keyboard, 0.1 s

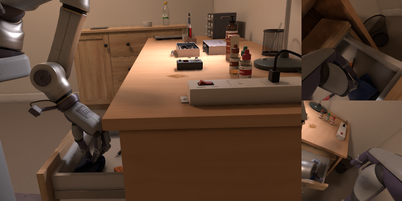R -363 -22 565, 0 100 1, 93 1 -36, 106, tips 16 -12 136, 28 115 137, 5 116 138, -18 116 134. L -187 379 651, -5 100 9, -95 -7 32, 1, tips 17 -44 136, 23 -62 138, 5 -62 137, -12 -58 134. Camera 942, -2 32 95, 100 5 0

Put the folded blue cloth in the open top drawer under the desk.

L> d1 f4 s2 x1
